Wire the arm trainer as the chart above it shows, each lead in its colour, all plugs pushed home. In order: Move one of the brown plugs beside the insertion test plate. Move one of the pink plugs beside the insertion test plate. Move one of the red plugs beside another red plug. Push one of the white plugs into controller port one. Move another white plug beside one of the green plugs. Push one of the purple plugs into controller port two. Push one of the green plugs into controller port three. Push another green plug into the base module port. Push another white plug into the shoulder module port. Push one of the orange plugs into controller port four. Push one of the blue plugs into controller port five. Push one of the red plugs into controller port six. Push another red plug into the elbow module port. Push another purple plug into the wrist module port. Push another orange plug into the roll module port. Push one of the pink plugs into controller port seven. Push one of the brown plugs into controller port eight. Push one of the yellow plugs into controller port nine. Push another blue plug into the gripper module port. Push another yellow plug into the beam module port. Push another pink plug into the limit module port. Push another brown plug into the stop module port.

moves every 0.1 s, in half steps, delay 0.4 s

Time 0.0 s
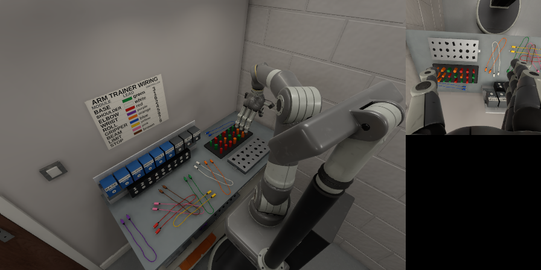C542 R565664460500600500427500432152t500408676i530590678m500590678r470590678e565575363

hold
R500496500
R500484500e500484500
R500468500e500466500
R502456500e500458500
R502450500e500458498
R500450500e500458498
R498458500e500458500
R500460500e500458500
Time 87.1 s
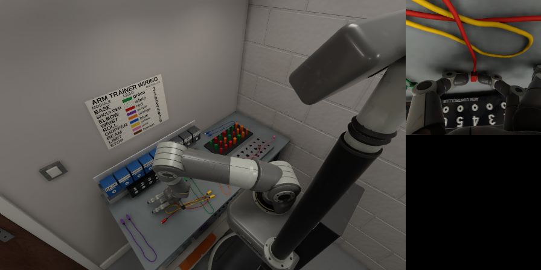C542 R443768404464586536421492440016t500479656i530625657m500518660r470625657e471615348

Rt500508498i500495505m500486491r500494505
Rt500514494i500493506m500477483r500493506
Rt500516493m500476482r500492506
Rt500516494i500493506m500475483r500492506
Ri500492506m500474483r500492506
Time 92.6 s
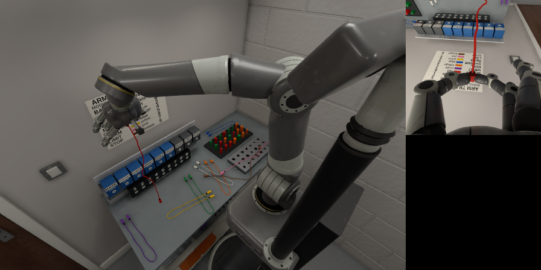C542 R425605386467582547424506436006t500482656i530594676m500511661r470594677e547548342

Rt500513493i500497502m500478487r500497501
Rt500510495i500494503m500483491r500495502
Rt500508496i500497502m500486493r500497501
Ri500500499r500500499
Ri500503499r500502499
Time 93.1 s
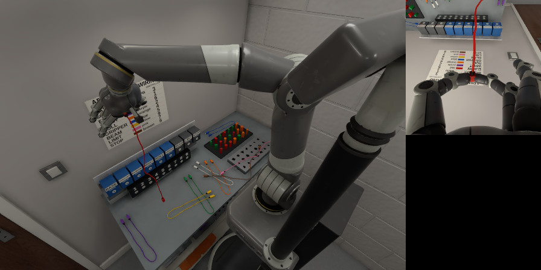C542 R428595385467583546423504437006t500482656i530594676m500511661r470594677e549548343

hold
hold
Ri500501499r500502499
hold
hold
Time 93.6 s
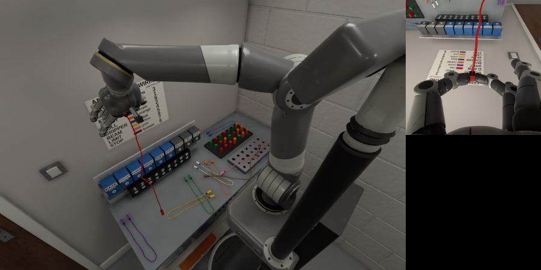C542 R428595385467583546423504437007t500482657i530592677m500512661r470591677e549548343

hold
hold
hold
hold
hold
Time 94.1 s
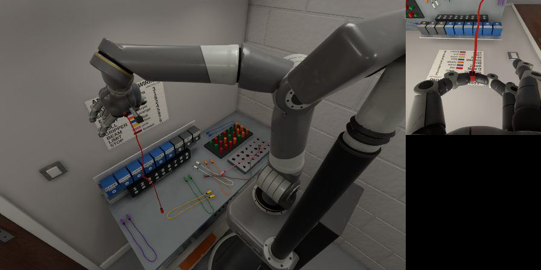C542 R428595385467583546423504437007t500482657i530594676m500512661r470594676e549548343

hold
hold
hold
hold
hold
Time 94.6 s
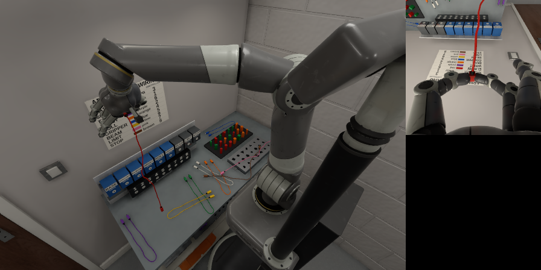C542 R428595385467583546423504437007t500482657i530594676m500512661r470594676e549548343

hold
hold
hold
hold
hold
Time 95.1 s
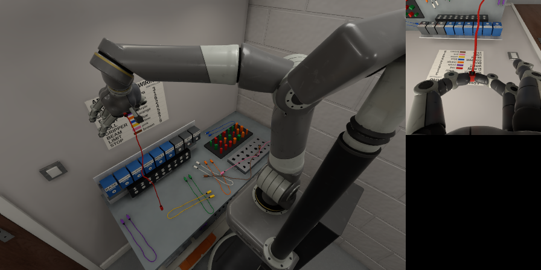C542 R428595385467583546423504437007t500482657i530594676m500512661r470594676e549548343

hold
hold
hold
hold
hold
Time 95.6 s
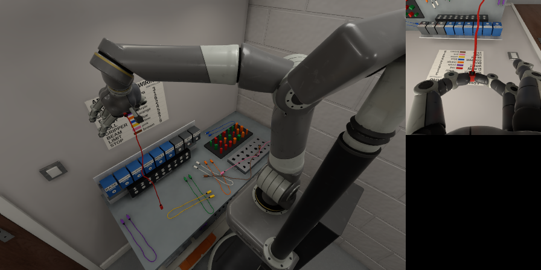C542 R428595385467583546423504437007t500482657i530594676m500512661r470594676e549548343

hold
hold
hold
hold
hold
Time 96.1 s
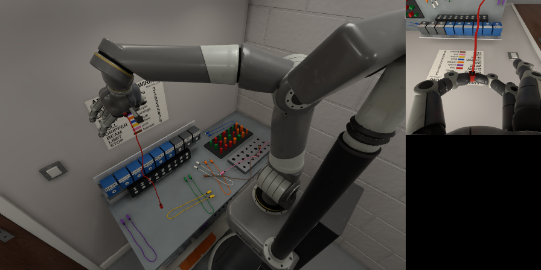C542 R428595385467583546423504437007t500482657i530594676m500512661r470594676e549548343

hold
hold
hold
hold
hold
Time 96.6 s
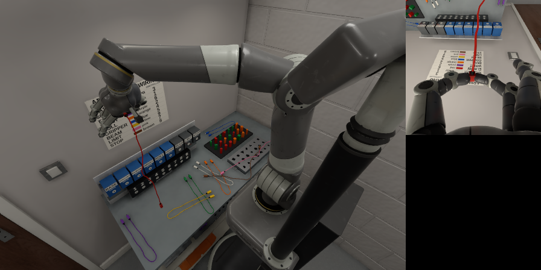C542 R428595385467583546423504437007t500482657i530594676m500512661r470594676e549548343

hold
hold
hold
hold
hold
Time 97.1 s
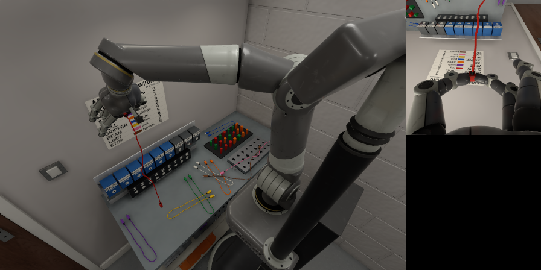C542 R428595385467583546423504437007t500482657i530594676m500512661r470594676e549548343

hold
hold
hold
R504500500
R517500504
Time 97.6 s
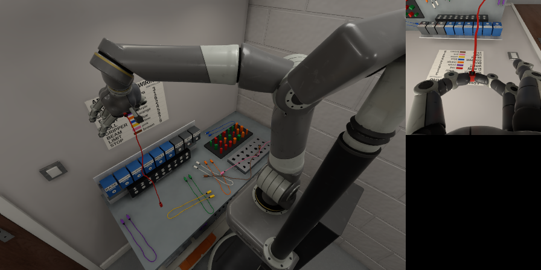C542 R428595385467583546423504437007t500482657i530594676m500512661r470594676e549548343

R535502510498502498500
R562504519489506493500
R583506527480508486500
R596510532476510483500t500510494m500483490
R598514531474514483500t500512493m500480488e543500542
R596526532476518483500t500514492m500477486
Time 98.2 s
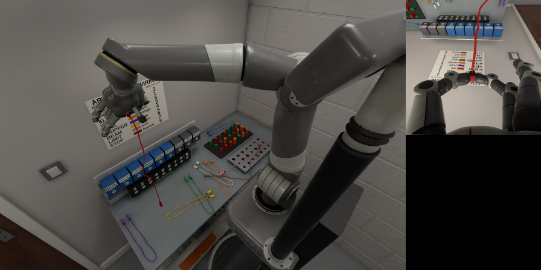C542 R432596386468583546422504437007t500482657i530594676m500512661r470594676e552547346

R586542531476518483500t500515491m500475483
R559568528478518484500t500517490m500473481
R526590519483518488500t500518489m500472480
R489598509487520489500
R464598504489518491500t500517489
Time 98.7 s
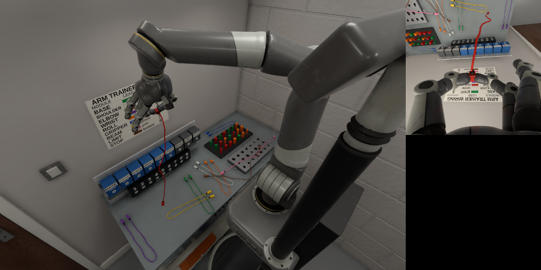C542 R457600393483594530416502445006t500482656i530594676m500511661r470594676e565547357

R450594500495516492500
R446592500500516496500e386520430
R445590498502516498500e393528439
R443590490506516499500
R444590484510514499500
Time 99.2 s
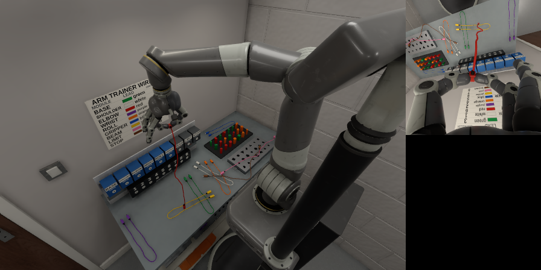C542 R462623397498599516409504460006t500482656i530594676m500511661r470594676e555547350

R447590474514512500500
R451588459516510500500
R456586450518508500500e445546436
R460584444520508502500
R465584439522508502500
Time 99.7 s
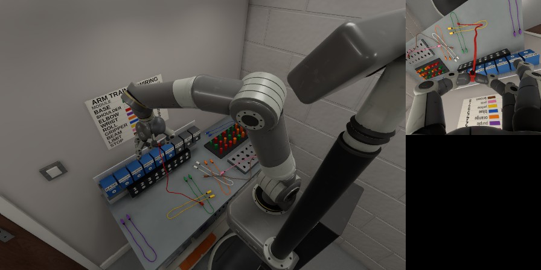C542 R447649396505598519404510475006t500482656i530594676m500511661r470594676e525555334

R474590445522506502500
R485598457522504502500
R499604474521502504500e466566431
R511606489517502504500e471568437
R520604502515502506500
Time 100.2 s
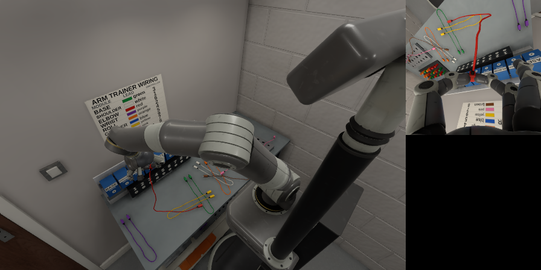C542 R435673383509593535402515487006t500482656i530594676m500511661r470594676e509569317

R527604511515502506500
R530602515511500509500
R530602513507500511500
R532600513506500513500
R535598508502500514500
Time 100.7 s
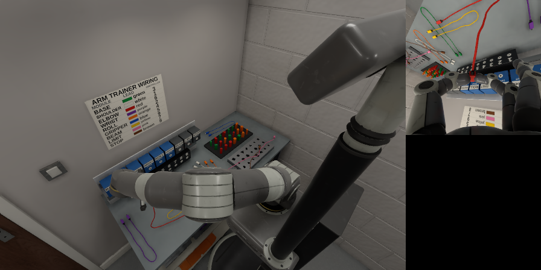C542 R436701378509585552401515494006t500482656i530594676m500511661r470594676e500588300

R544594501500498514500
R552586494496498515500
R559574483494498517500
R566562475492496517500
R569554468492496517500
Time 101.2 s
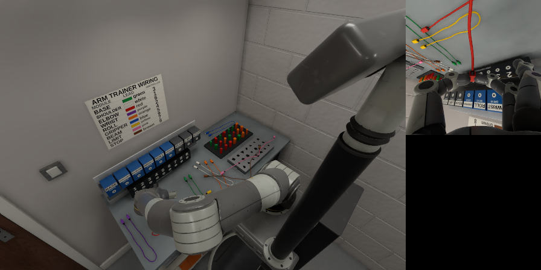C542 R444729382502582558400506496006t500482656i530594676m500511661r470594676e493604293

R569548466490496515500
R567548468489496513500t500515491i500499501m500476485r500498501
R559548471491496513500t500514491m500477485r500499501
R540548479t500512492m500479487
R521546490496498502500m500480488r500499500
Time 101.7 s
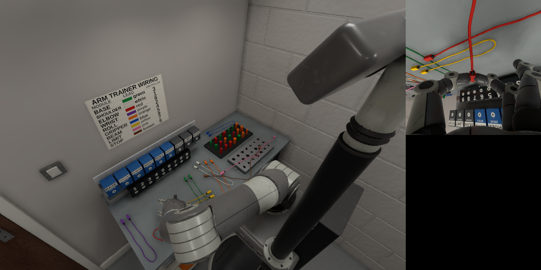C542 R460749377489583554401490494006t500482656i530594676m500511661r470594676e492609290

R508540497t500509495i500498501m500485492r500497501
R502532500i500499500r500499500
R500518500t500509497m500483490r500501500
Rt500510496i500499500m500481488
Rt500512494i500498501m500478485r500502499
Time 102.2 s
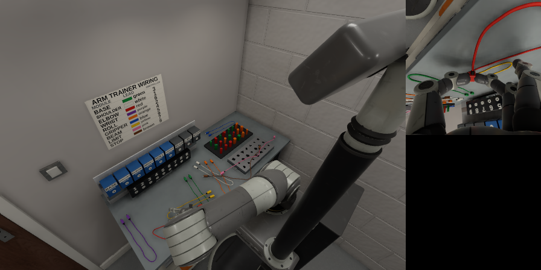C542 R473762370480585549402481492006t500482656i530593677m500511661r470593677e489616291

Rt500514492i500499501m500475483
Rt500516491m500473481
Rt500517490m500471479
Rt500518490m500470478r500501500
Rt500513493i500505498m500478484r500507497
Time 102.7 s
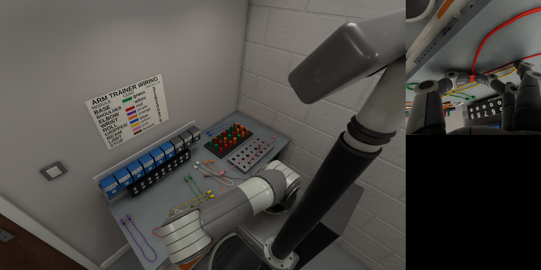C542 R473766371478585548403478493006t500482657i530595675m500511661r470593677e486619293

Rt500502498i500518490m500495493r500517491
Rt500494501i500523485m500510498r500522487
Rt500492502i500522484m500512499r500520487
Rt500492502m500512501r500515489
Rt500492502i500506495m500506501
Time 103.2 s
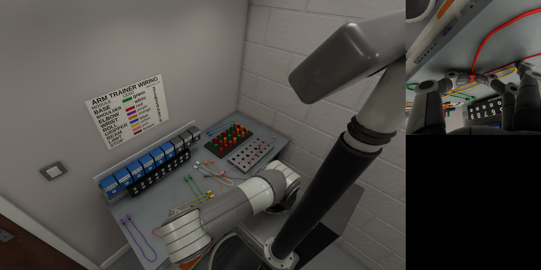C542 R473766370478585548403479492006t500482657i530600674m500511661r470598675e486619293

Rt500493502m500501501
Rm500499500
Rt500495502
R502500500r500502498
R502486500
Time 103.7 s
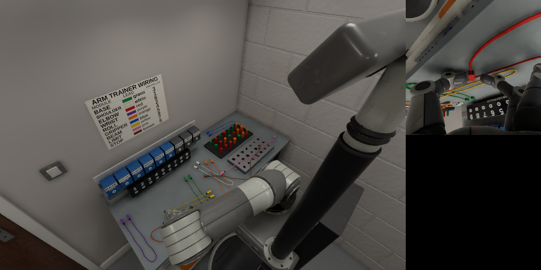C542 R473767370479585548402481492025t500476657i530625657m500524660r470623659e487620292

R504470502t500497502
R525454503t500501500r500503497
R547446505t500503499
R547436511500500496500
R534426520499500488500
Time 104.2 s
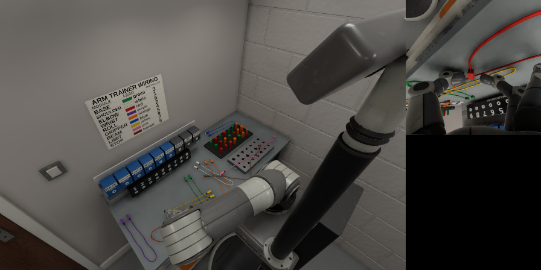C542 R473764370480585548402481492029t500471658i530625657m500524660r470622659e487618292

R511432547498502480500
R490444576495502476500t500501500
R476456595495500476500
R473466604496498478500
R477472603498492484500
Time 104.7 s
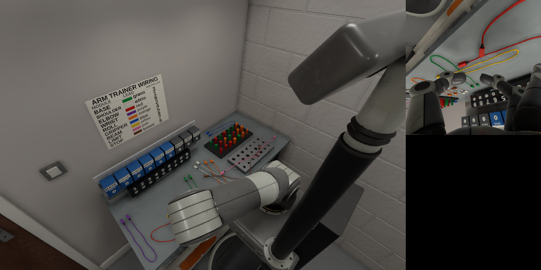C542 R483747374484587547401487492027t500473658i530625657m500523660r470622659e493601296

R479478605499484490500
R482486607500480498500
R484490608500478504500
R490494608501474508500
R495498605500470514500e503500614
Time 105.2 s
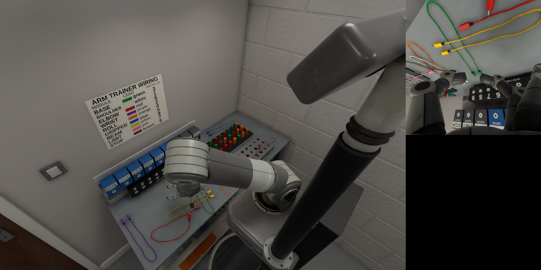C542 R477737400499590544401505487026t500474658i530625657m500523660r470622659e488587323

R501500604500470518500e504510608
R509502602498472520500e508516606
R519512599498480518500e508528608
R527526596500490514500e505540604
R531548579501496508500e493560585
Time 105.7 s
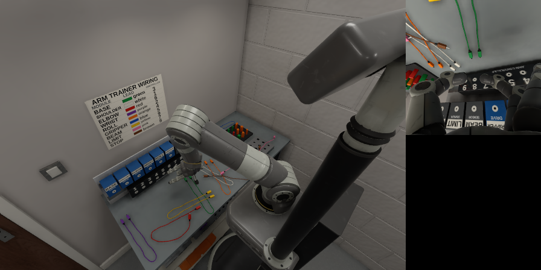C542 R474735430483589542407499463026t500474658i530625657m500523660r470622659e487585354

R532566557502496504500e481576564
R528562531502498500500
R520546514
R511524505502500500500
hold
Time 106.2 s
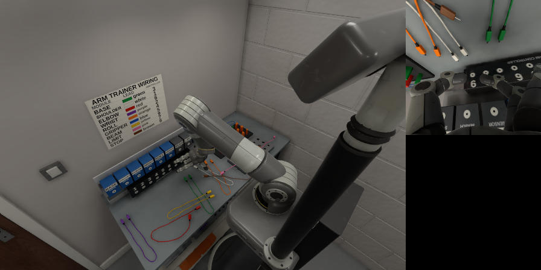C542 R480743455468587538413489451026t500474658i530625657m500523660r470622659e488594382

hold
R500500498
hold
R496504502500496500500
R489506505500490500500
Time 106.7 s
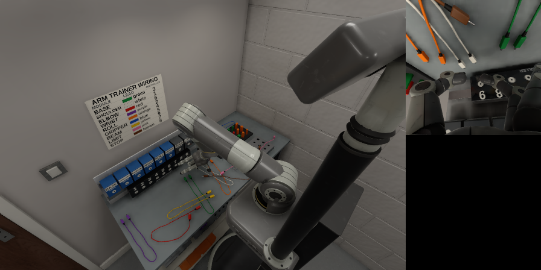C542 R483751458468586539414490450026t500474658i530625657m500523660r470622659e485605388

R481512508500482500500
R473516511500476500500
R469516513500472500500
R470516515500470500500
R469518513500470500500
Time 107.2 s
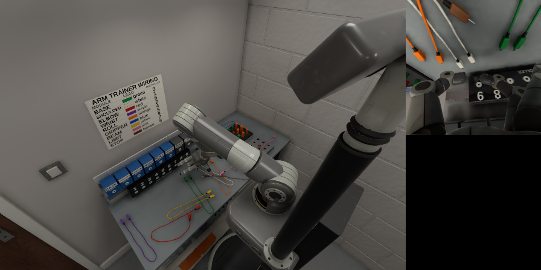C542 R482752459466586537417491446026t500474658i530625657m500523660r470622659e485606389

R467518514500470500500e500530520
R469518513500472502500
R471520513500474502500
R481530510500480500500
R490536505500490500500
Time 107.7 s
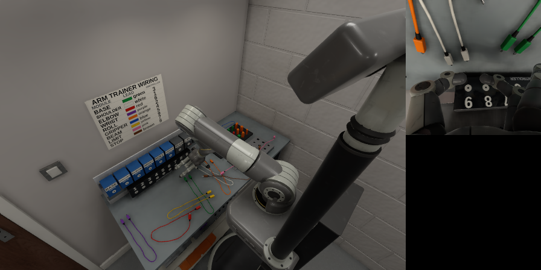C542 R473757462458586527434491425026t500474658i530625657m500523660r470622659e486612395

R501532506
R509522513
R519510508
R528504497
R533504486
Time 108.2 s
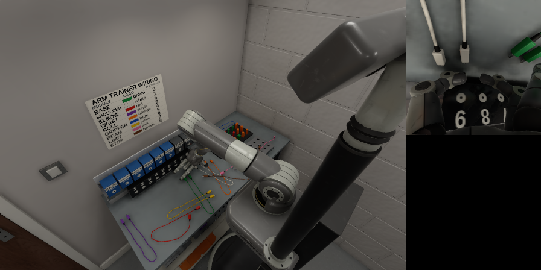C542 R467765464453586519449491415026t500474658i530625657m500523660r470622659e486621400

R532504482
R534504480i500499501
R534504482500500500500t500499501
R530504483e500502500
R528504483e500502500
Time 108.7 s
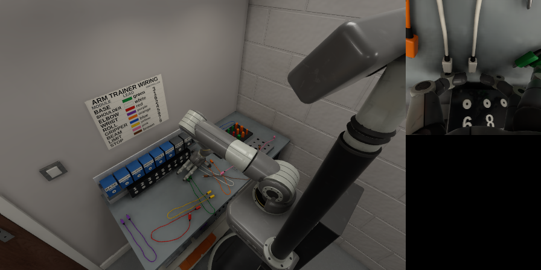C542 R473767464453586519449491415025t500475657i530625656m500523660r470622659e487623403

R519504488t500499502e502502504
Rt500498502e500502502
hold
R502504498
hold
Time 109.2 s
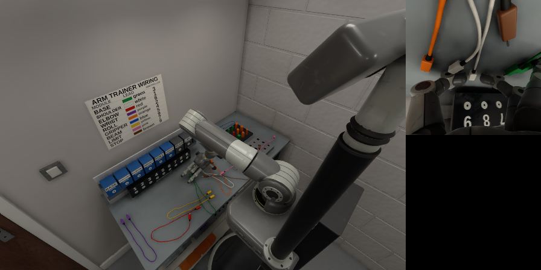C542 R481767460453586520449492414025t500475657i530625657m500523660r470622659e488623403

Rt500502501m500496500r500503498
R502510496t500504501m500495500
R499516494m500495500
R499516492t500503501m500495500
Rt500502501m500495500
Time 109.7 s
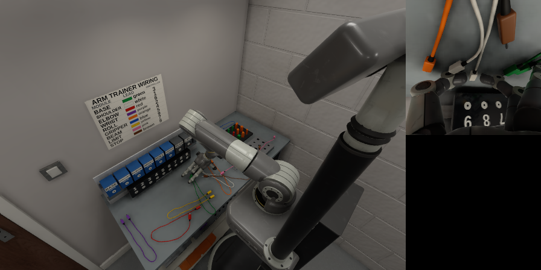C542 R481767460453586520449492414025t500475657i530624657m500523660r470622659e488623403

Rt500502501m500495500
Rm500495500
Rt500498501m500499499
Rt500504499i500497503m500490494r500497503
Rt500511495i500494506m500480487r500493506
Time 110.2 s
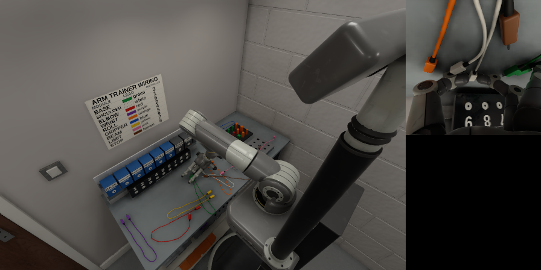C542 R481767460453586520449492414013t500480656i530625657m500516660r470624657e488623403

Rt500516492i500493506m500475482r500493506
R499512492i500492507m500477485r500492506
Rt500517492m500475484r500492506
Rt500516493i500492506r500492506
Ri500490508r500492505
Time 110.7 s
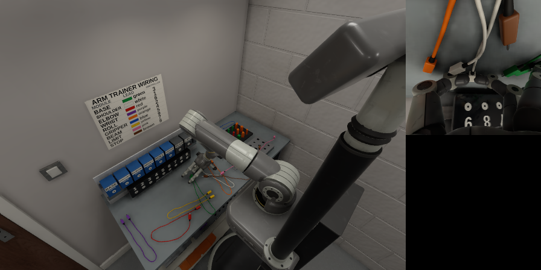C542 R481768460453586519449491414007t500480655i530624658m500511658r470620661e488623403

Ri500491507r500492505
Rt500516492i500492506r500492505
R498502496r500492505
R498490496
R500472500i500492506
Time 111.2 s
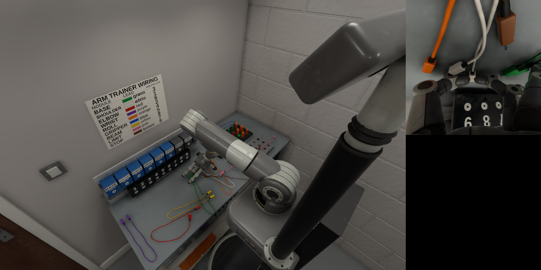C542 R481768459453586519449490415007t500481655i530622660m500511659r470608670e488623404

R500458500i500492506
R500456498t500513493i500492505m500478486r500499500
R500460500t500510495i500492505m500483490r500497501
R500476502t500507497i500492505m500488494r500496501
Ri500492505m500489494
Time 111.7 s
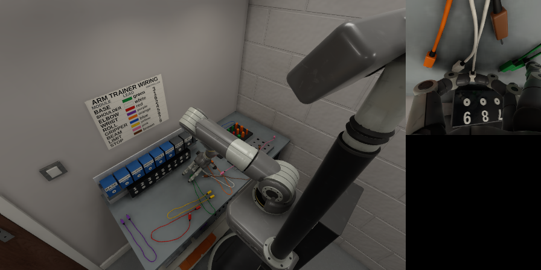C542 R481764459453586519449491415006t500482656i530614666m500512659r470599675e488620403

R500500500t500507497i500492505r500497501
hold
R502498500
R513492507i500499500r500501500
R528484517498500500500
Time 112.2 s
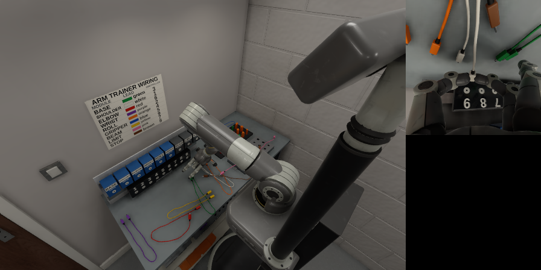C542 R481757459453586519449491415007t500481657i530602673m500512660r470595676e489613400

R550472531488500497500e532486531
R569460541477498494500i500499500e545478541
R579452546473498495500t500509495i500498501m500486492e554480548
R583446545471498495500t500511494i500497501m500483490
R581440541471500493500t500513493m500481488
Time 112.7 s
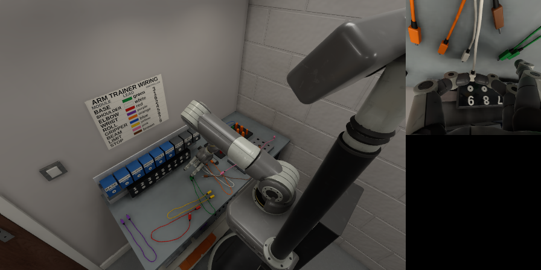C542 R485754461453587518449490415007t500481657i530597675m500512660r470595677e491611402

R577430538473502495500t500514492m500478486
R570422533475504497500t500516491m500476484
R563416527477506496500t500516490m500474483
R555408520482506498500t500518490m500473482
R544402513484508502500
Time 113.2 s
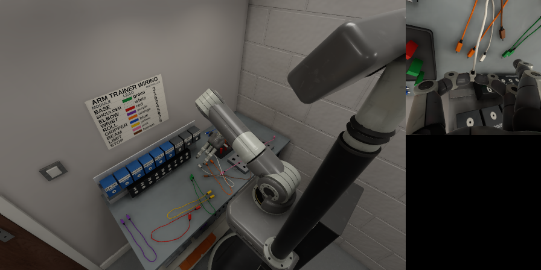C542 R507740472457590496448472419006t500482656i530594676m500512660r470595677e505606414

R535400508488510503500e537454492
R531398505490510503500
R526396499494510503500
R522394498496512502500
R513394493498514504500
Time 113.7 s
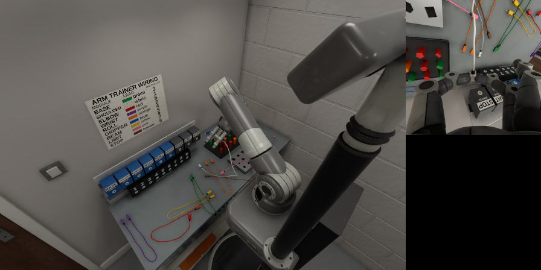C542 R522715478457589484443459429006t500483657i530594676m500512660r470595677e519595417

R507394491502514504500
R499394490504514504500
R489394487506514501500
R478396482508514501500e511442416
R468400479510514499500e510444410
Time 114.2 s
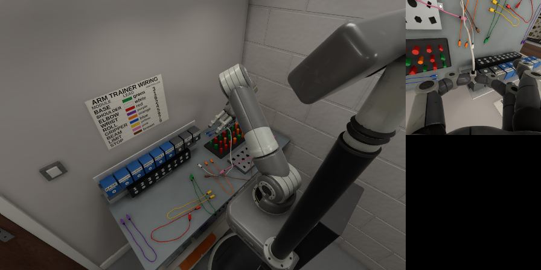C542 R528686477453587487436456437006t500483657i530594676m500512660r470595677e527579408

R459404476510514497500
R453406477510512497500
R449412477510512497500
R449414479508510495500
R450414481507508493500e555472434
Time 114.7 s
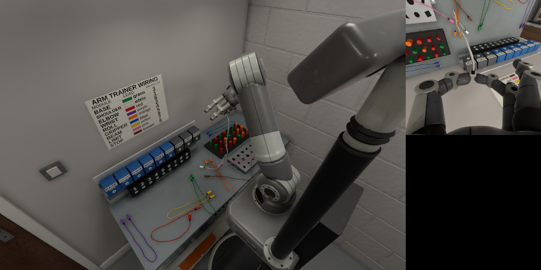C542 R522657473452588501427461444006t500483657i530594676m500512660r470595677e532561386

R452412485507508491500
R456410487507508491500
R457410491507506491500
R459412494505504489500
R462414498505502489500t500516489m500473483r500499500
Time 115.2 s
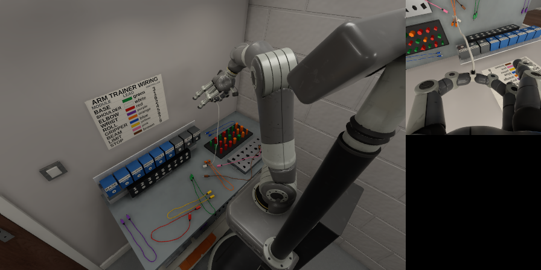C542 R508633468457589514420469449006t500483657i530594676m500512660r470595677e543550363

R466416500503500490500
R470420501503498490500t500517489m500472482
R476438503503498492500
R482456504501498494500
R492476503t500516489m500474483
